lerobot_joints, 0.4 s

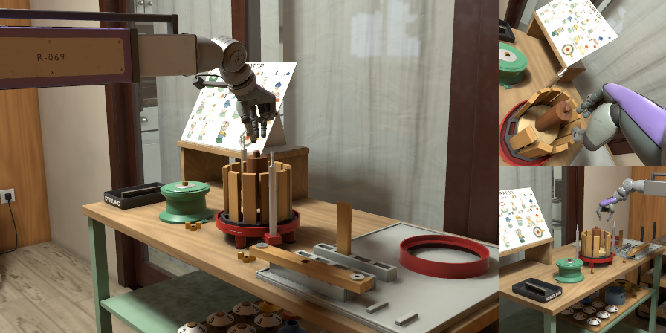R joints -5 90 112 17 -49 -35, 759 119 266, 16 -5 -99, 84 53 11, 26, tips 15 27 122, 24 68 123, 6 68 123, -9 32 79, -18 32 70. Torso joints 696. Base. Camera -13 -948 456, 56 80 -20, 82 -58 -2
{"j1.pos": -5.4, "j2.pos": 89.8, "j3.pos": 112.4, "j4.pos": 17.2, "j5.pos": -48.7, "j6.pos": -35.4, "grip.pos": 28, "thumb_x.pos": 14.8, "thumb_y.pos": 27.3, "thumb_z.pos": 122.1, "index_x.pos": 23.5, "index_y.pos": 68.2, "index_z.pos": 123.0, "middle_x.pos": 6.3, "middle_y.pos": 68.4, "middle_z.pos": 122.7, "ring_x.pos": -9.1, "ring_y.pos": 31.7, "ring_z.pos": 78.9, "little_x.pos": -17.9, "little_y.pos": 32.2, "little_z.pos": 70.0, "t1.pos": 695.7, "forward.pos": 0.0, "left.pos": 0.0, "turn_left.pos": 0.0}

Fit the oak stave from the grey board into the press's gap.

{"j1.pos": 3.5, "j2.pos": 90.0, "j3.pos": 134.7, "j4.pos": 14.9, "j5.pos": -51.9, "j6.pos": -29.8, "grip.pos": 28, "thumb_x.pos": 14.7, "thumb_y.pos": 27.4, "thumb_z.pos": 122.1, "index_x.pos": 23.5, "index_y.pos": 69.1, "index_z.pos": 122.9, "middle_x.pos": 6.2, "middle_y.pos": 68.6, "middle_z.pos": 122.6, "ring_x.pos": -9.1, "ring_y.pos": 31.2, "ring_z.pos": 77.8, "little_x.pos": -17.8, "little_y.pos": 32.5, "little_z.pos": 70.5, "t1.pos": 695.7, "forward.pos": 0.0, "left.pos": 0.0, "turn_left.pos": 0.0}
